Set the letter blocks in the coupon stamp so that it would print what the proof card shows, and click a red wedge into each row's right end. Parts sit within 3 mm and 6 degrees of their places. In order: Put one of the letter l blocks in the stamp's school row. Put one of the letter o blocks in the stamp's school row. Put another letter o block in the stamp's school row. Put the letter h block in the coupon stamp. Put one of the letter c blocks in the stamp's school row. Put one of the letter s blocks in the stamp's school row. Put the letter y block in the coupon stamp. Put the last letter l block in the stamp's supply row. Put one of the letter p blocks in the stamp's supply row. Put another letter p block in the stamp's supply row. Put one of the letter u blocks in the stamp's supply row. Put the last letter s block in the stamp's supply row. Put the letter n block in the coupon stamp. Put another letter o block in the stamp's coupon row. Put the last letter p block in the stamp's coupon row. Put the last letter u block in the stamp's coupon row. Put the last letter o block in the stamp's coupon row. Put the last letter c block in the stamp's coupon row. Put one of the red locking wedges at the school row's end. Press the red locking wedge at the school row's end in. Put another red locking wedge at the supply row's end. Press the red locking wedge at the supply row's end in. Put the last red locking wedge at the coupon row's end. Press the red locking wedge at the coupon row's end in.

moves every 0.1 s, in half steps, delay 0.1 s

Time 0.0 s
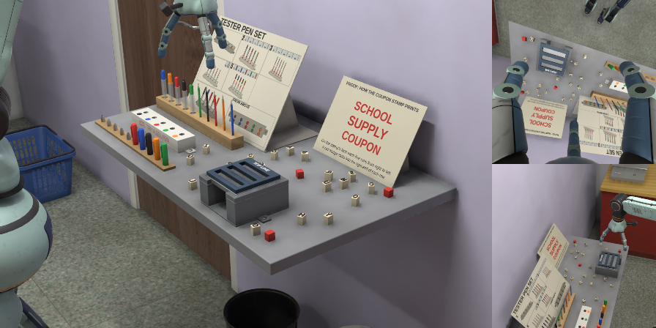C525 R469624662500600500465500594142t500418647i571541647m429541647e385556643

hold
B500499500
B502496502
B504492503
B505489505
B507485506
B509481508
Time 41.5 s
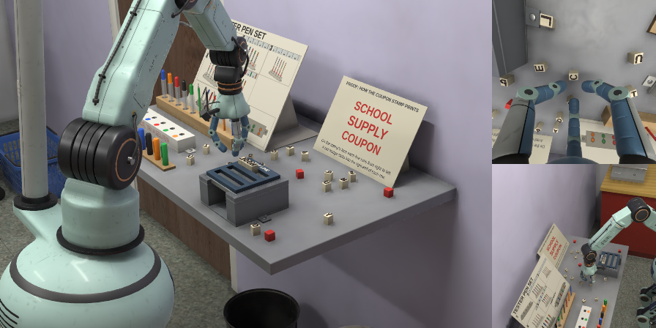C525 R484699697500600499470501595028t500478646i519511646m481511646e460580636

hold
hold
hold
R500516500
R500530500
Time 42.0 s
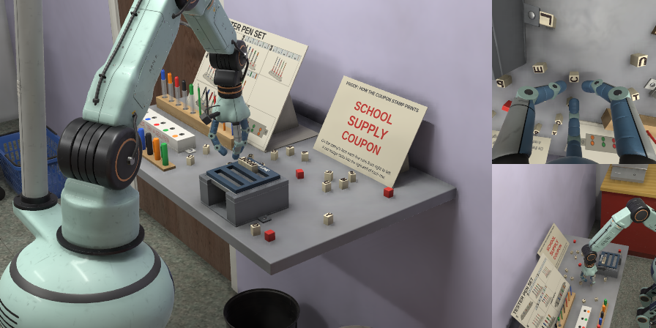C525 R484701697500600500470500595028t500478646i519511646m481511646e460581637

R500534500500502500500
R500528500
R499516499
hold
R500500500
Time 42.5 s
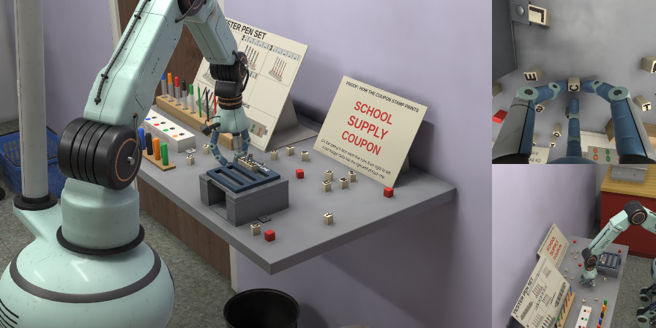C525 R484707697500600500470501596028t500478646i519511646m481511646e461584639

hold
Rt500505500i497498500m504498500
hold
Rt500505500i497498500m504498500
Rt500504500i496498500m504498500
Rt500502499i498498499m502499499
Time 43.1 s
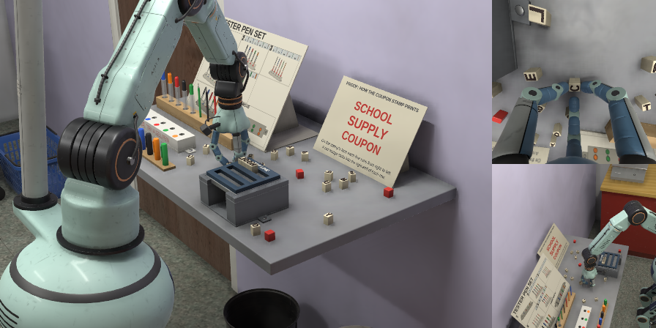C525 R484707697500600500470500596019t500483647i516510647m486509646e461584639

Rt500506497i492495496m507495496
Rt500510494i487491492m512493492
Rt500512494i485490491m513492492
R500496500i487489492m509495495
R502476496501506501500t500511495i489487493m505497498
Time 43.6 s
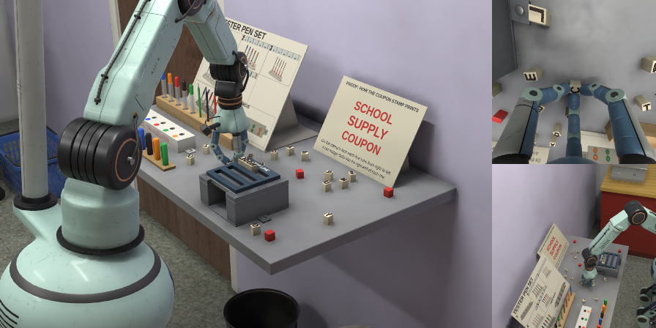C525 R484707697500600500470500596009t500485645i512511645m495503641e461584639

R506450486501516501500t500509496i492488494m502499499
R518428457501544501500t500507497i494489496m500501500
R526420431503574503500i494489496
R531422421504590504500t500508496i493489495m502500499
R530430419504596504500t500510495i491488493m504498498
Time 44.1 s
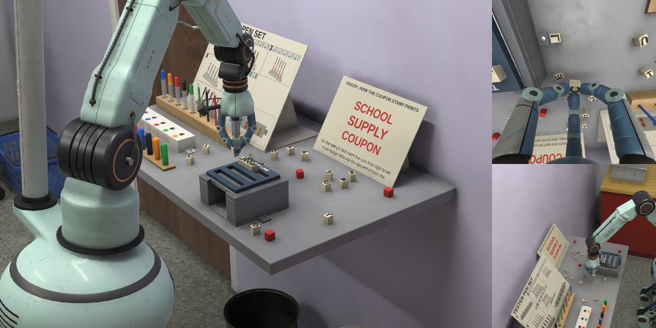C525 R489688684499600503520497598010t500485646i514510646m495504642e459570623

R530442419505596503500t500511495i490487492m505497497
R530452414505598503500i489486492
R530466408504596502500
R531476403504596499500t500512494i490486492
R529492404504584499500
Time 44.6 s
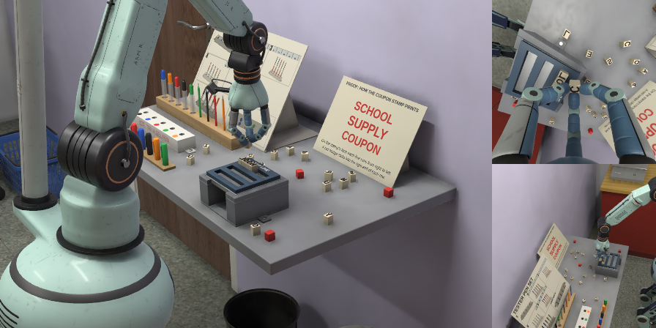C525 R497677660503599510590493542009t500485646i513510645m496503641e453558602

R523512415501564499500
R513528448500542497500
R502534485499518499500i490485492
R499524499499506499500
hold
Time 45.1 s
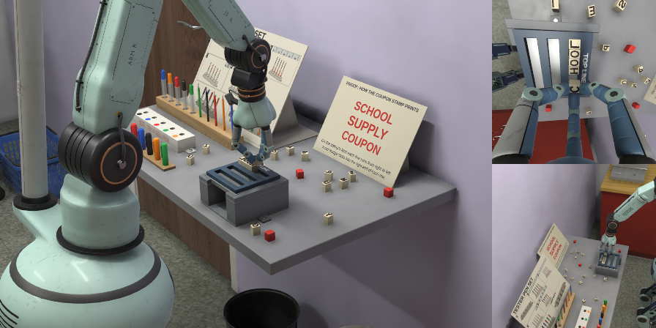C525 R500683648507599509599492509009t500485646i514509645m496503641e453557599

R499500499500500500500
hold
hold
hold
R500504500501500501500i490484492m503499498
R499508501504498502500
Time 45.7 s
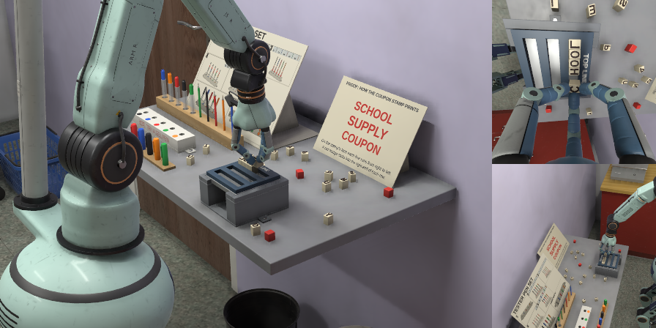C525 R500683648507599510599492509009t500485646i514509645m496502641e454557599

R499510501507498502500
R500510500507498502500
R501512501507500502500
R500512500
R500510500m502499499
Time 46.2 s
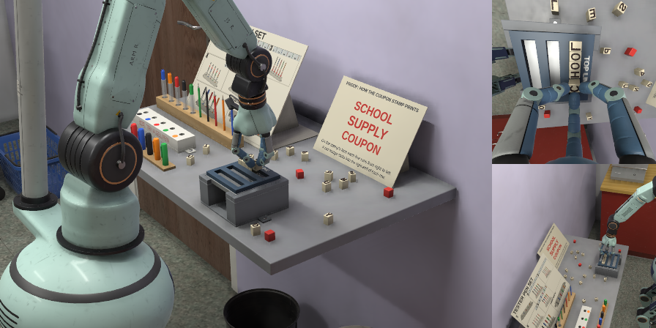C525 R500686648505599515599493510009t500485646i515508646m496503641e455558600

R497508500
R496504498
R497504500499498501500
R498506504495498507500m501499499
R500508506494500508500
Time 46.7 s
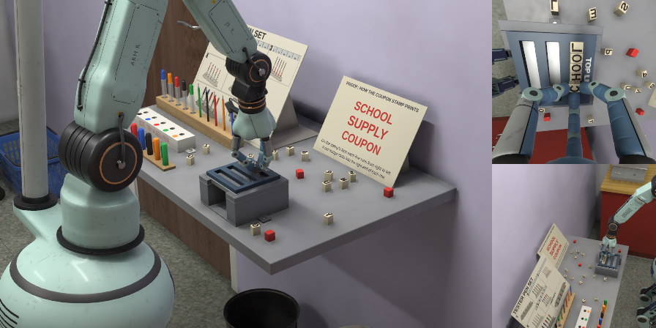C525 R499687648504599515599494510009t500485646i515509646m496503641e457559601

R501510504494500508500
R500508503495500507500
hold
hold
hold
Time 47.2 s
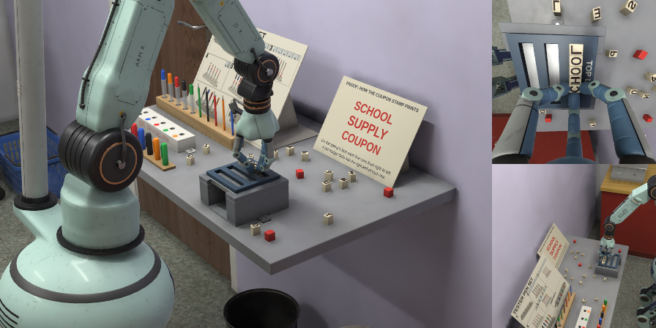C525 R500689649499599511600500510009t500485646i514509646m496503641e459561603

Rt500508496i492492495m500499500
Rt500502499i498497499m500499500
Rt500498500i501500500m499501500
Rt500496500i504501500m497502500
Rt500496500m497502500
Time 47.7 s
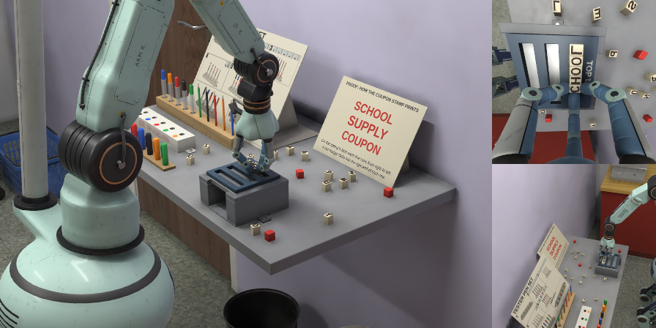C525 R499689649499599511599500510013t500482646i516511646m495504641e459561603

hold
hold
Rm495502502
R500492500t500499500m492504503
R500468500500502500500m491505504
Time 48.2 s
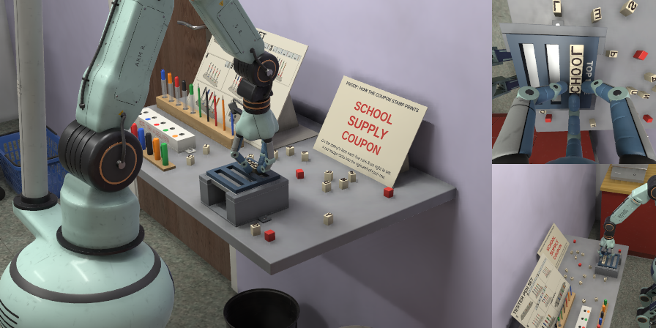C525 R499688649499599511599500510020t500480646i518511646m489506643e459560603

R501450516499506499500t500499501i501500501m493504504
R502456560497514500500t500499501
R507474604493522501500m497502501
R507492625490530501500
R507504631493532501500
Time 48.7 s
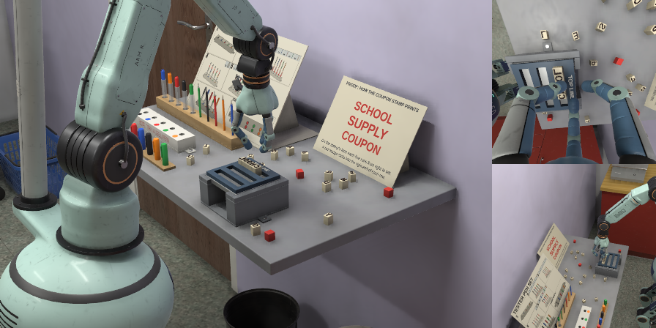C525 R501679668500600506600500494028t500478647i519511647m481511646e459563610

R506522626494532500500
R506544605494530500500
R503574567496526501500
R501586526499520501500
R501572504500512500500
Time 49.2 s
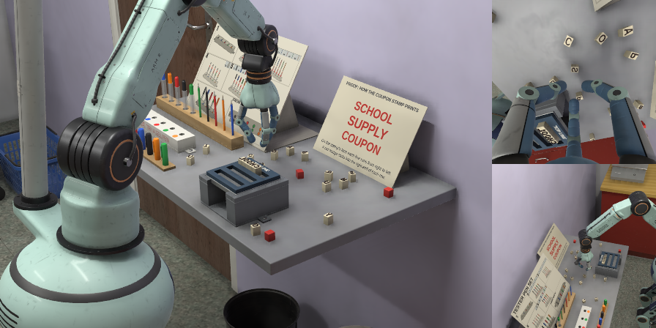C525 R502694691500600500595500469028t500478647i519511647m481511646e466579631

R501548499
R500522497
R500506500500500500500
R500500500
hold
R500504500
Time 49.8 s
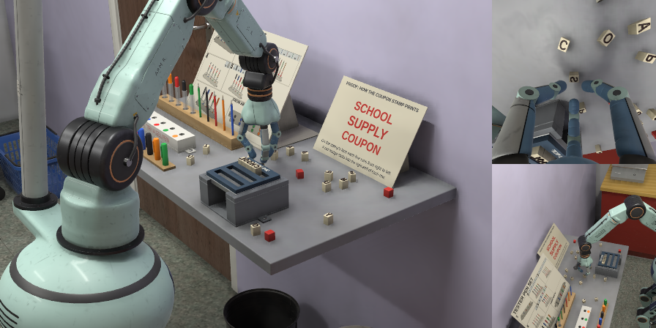C525 R502700691500600500594500467028t500478647i519511647m481511646e468582633

R500518500500498500500
R499530501
R500532500500498500500
R500526500
hold
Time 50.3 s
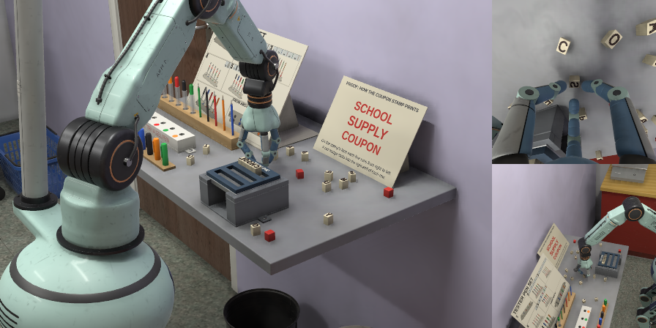C525 R502706691500600499595500468028t500478647i519511647m481511646e469586635

hold
R500500500
hold
Rt500506500i495497500m503498501
hold
Rt500506500i495497500m504498501
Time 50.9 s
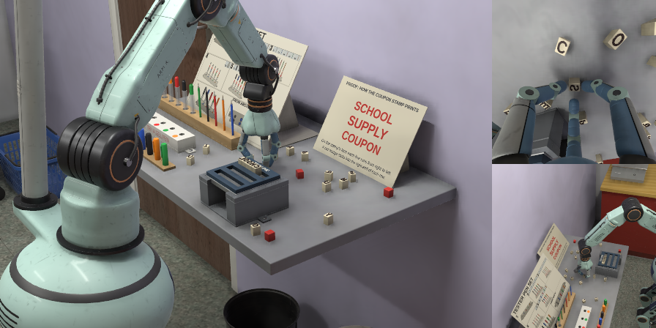C525 R502707691500600500595500468024t500481647i517510647m482511647e470586636

Rt500501500i499499500m505497500
Rt500505497i494495496m505497497
Rt500509495i488492493m510494494
R501492499t500511495i486491492m511494493
R500470494501498499500t500512494i486489491m510494494
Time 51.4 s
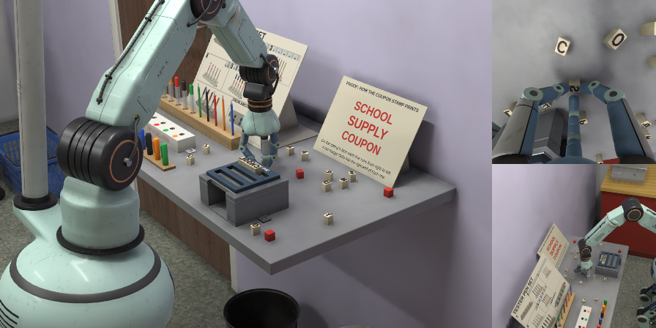C525 R502707691500600500595500468013t500484646i513511646m491505643e469585635

R502446482501494499500t500512494i488487491
R507424451503484497500i489486491
R510416421503476495500i490486493m503498498
R509416403503470495500t500508496i494487495m500501500
R507428394503466495500t500510496i493486494m502500499
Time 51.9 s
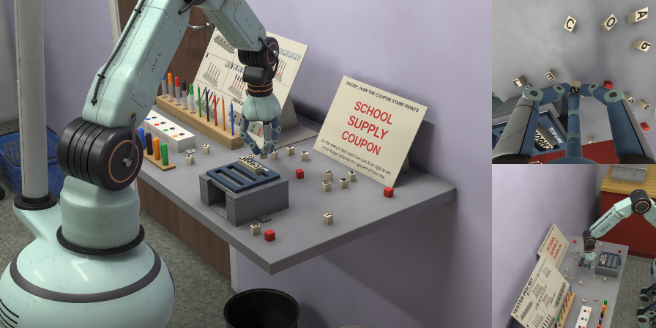C525 R504689678503600503598497482009t500485646i512511646m494503641e463569618

R504444391503466495500t500511495i490485493m504498498
R500458387503468495500t500512494i489485492m505497497
R494482392503474495500
R491504412502480496500i490484492m503499498
R490522450500488500500
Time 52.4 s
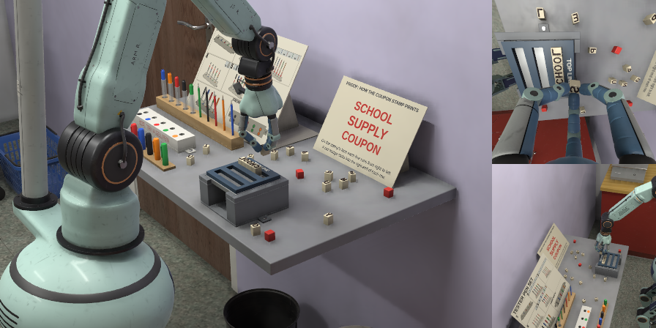C525 R503678649508599509599491509009t500485646i512510646m495503641e453557598

R494530484
R499520499
R500506500499500499500
hold
Ri490484492m502499499
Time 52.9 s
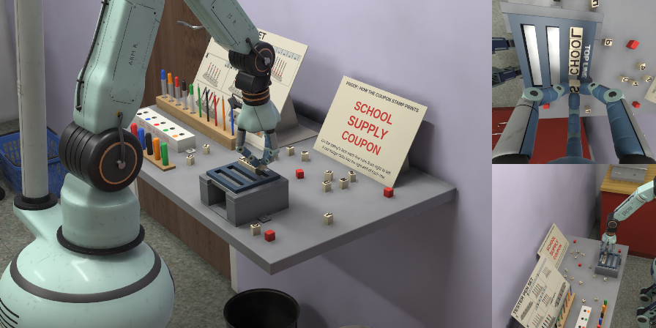C525 R502683645508599509599491513009t500485646i513510646m495503641e454557598

hold
hold
R499502501
R499506501504498502500i490483491m501500499
R497510503507498502500
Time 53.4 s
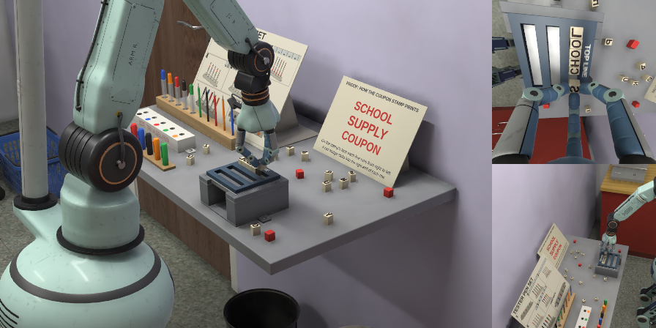C525 R502683645507599509599491513009t500484646i513509646m495503641e454557598

R499510501506500500500
R499510501507500499500
R499512501
R499512501
R499508501
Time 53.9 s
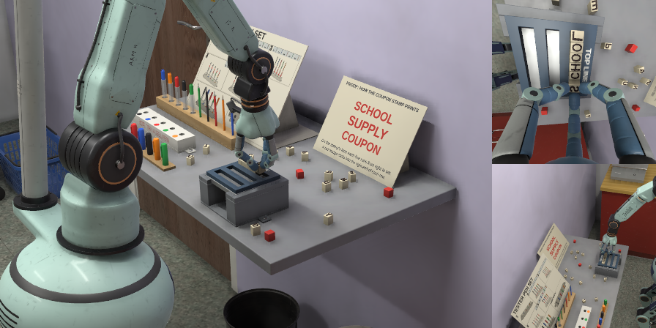C525 R502686646507599515599491513009t500484646i514509646m495503641e456558599

R496504498
R497502500499500501500
R500504503495498507500t500513494i489483490m501499500
R500508506494498508500
R500512506494500508500
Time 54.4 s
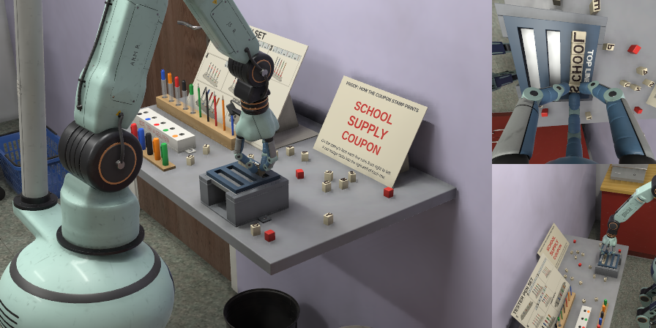C525 R501687646504599513599494514009t500484646i514509646m495503641e457559601

R500508503495500507500
hold
R499502501
hold
R500500500
hold
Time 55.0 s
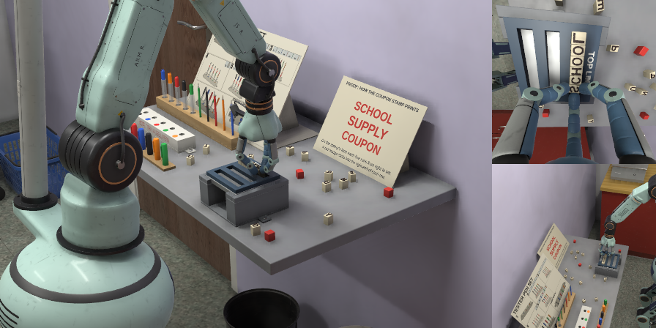C525 R501688646501599510599498514009t500484646i514509646m495503641e459560602

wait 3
Rt500507497i493492496m500499500
Rt500501500i499499500m500499500
Rt500498500i502501500m498501500
Rt500496500i504501500m496502501
Rt500496499i504501499m496503500
hold
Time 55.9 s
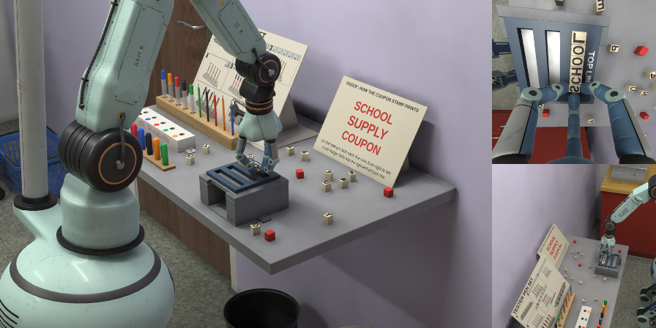C525 R501688646501599510599498514015t500481647i516511646m493504642e459560602

Rt500498500i501500500m497502501
Ri501500500m494503503
R501490499m493504504
R507472496i501500500m493504503
R529466482m495503502
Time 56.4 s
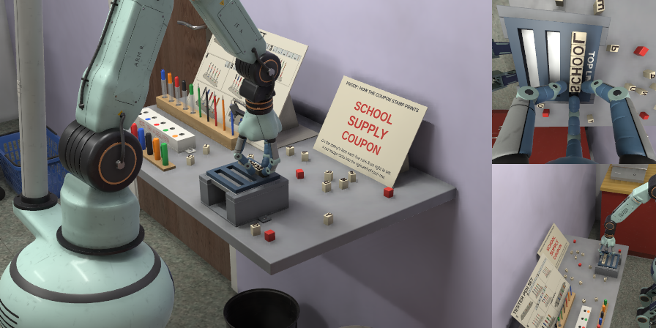C525 R502687646501599510599498514024t500478646i518511646m486509645e458559601

R566478460497498500500
R597492443493494501500m498501501
R607500439492494500500
R607506439492494500500
R602516438492494500500
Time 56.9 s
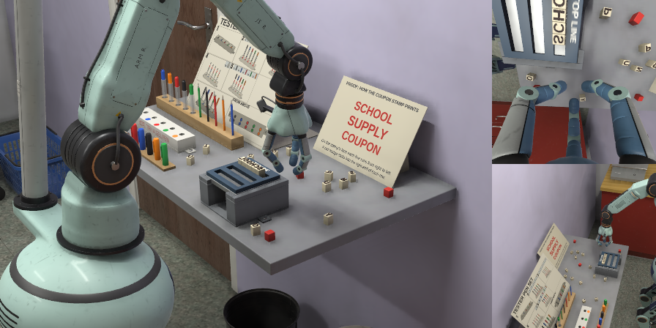C525 R523683633500600506598499518027t500478646i519511646m482511646e468563599

R588536445492494500500
R557564465493494498500
R526574487495496497500
R509562498
R500540500499500499500
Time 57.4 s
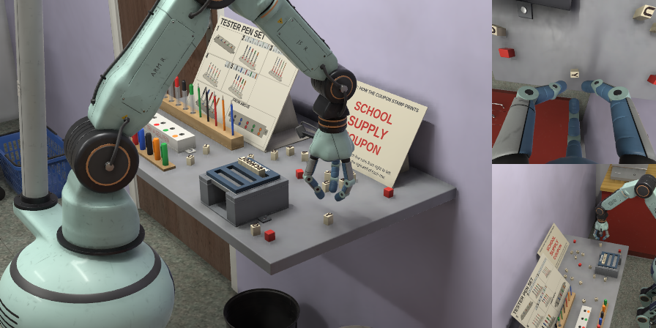C525 R539696623500600501597500522027t500478646i519511646m482511646e482573601

R499518499
hold
R500500500
hold
R500508500
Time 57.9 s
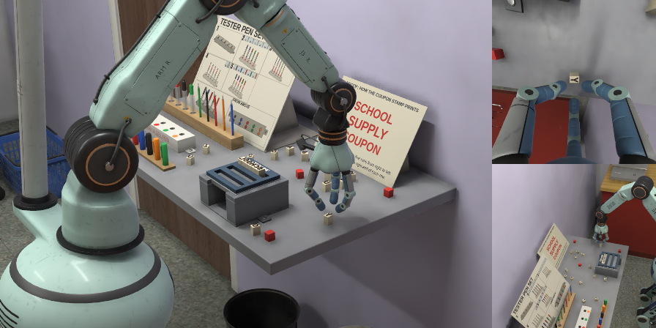C525 R539700623500600500597500522027t500478646i519511646m482511646e483574601

R503522500500498500500
R503532500
R500532500500498500500
R500524500
hold
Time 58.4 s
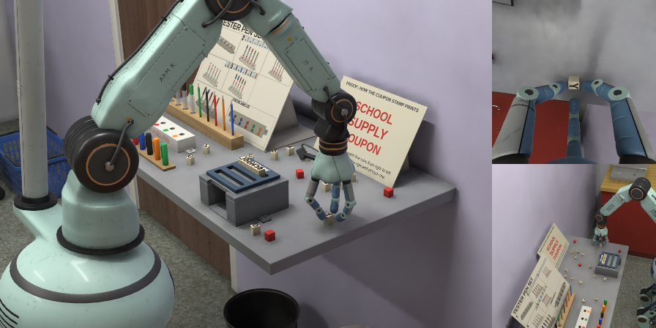C525 R539707623500600500597500524027t500478646i519511646m482511646e487578603

hold
hold
hold
Rt500505500i497498500m504498500
hold
Rt500505500m504498500
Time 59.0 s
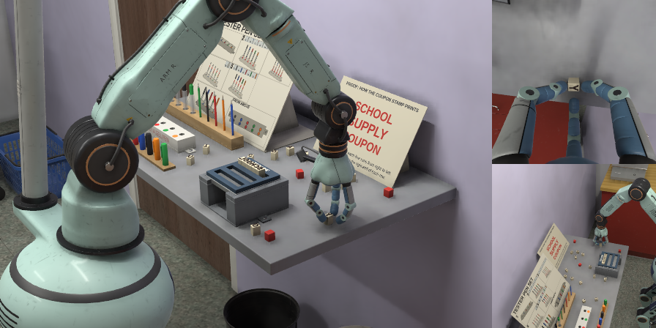C525 R539707623500600500597500524022t500482647i517510646m484510646e487578603

Rt500504500i497498500m503498500
Rt500502499i497498499m503498499
Rt500507496i491494495m508495495
Rt500511494i486491492m513492492
Rt500512494i486490491m512493492
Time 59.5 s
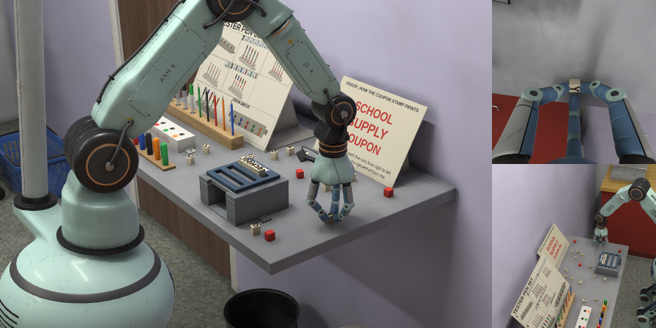C525 R539707623500600500597500524011t500485646i514511645m493504642e487578603

R497488500i487488493m508495496
R493464504i489487493m505498498
R477440513501502499500t500507497i494490496m500501501
R450422528503504497500i494489495
R424416541504506499500
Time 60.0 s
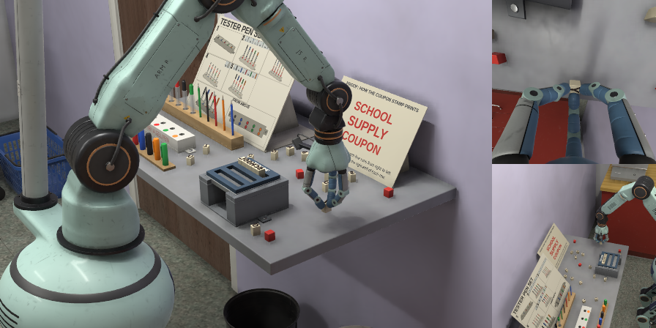C525 R534695627501600501597498522010t500485646i513511645m494503642e478570601

R410426549504508499500t500509496i492488494m503499498
R401440554506508497500t500511495i491488493m505498497
R396454555506508497500t500512494i489487492m506497496
R393462558507508499500i489486492
R391466561507508499500
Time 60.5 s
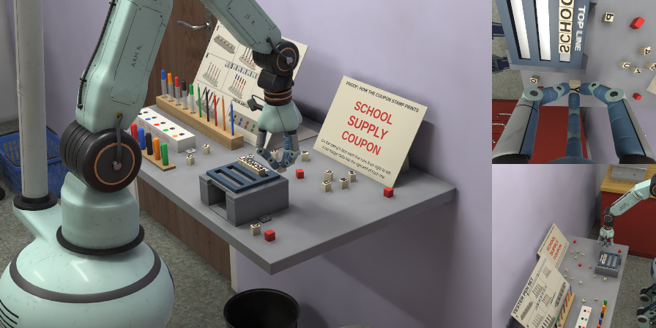C525 R507679642505600506599494515009t500485646i513510645m495503641e455557597

R395480557504506499500i490486492
R404502554504506499500
R425522546
R459534529503502500500
R484532515i490485492m504498498
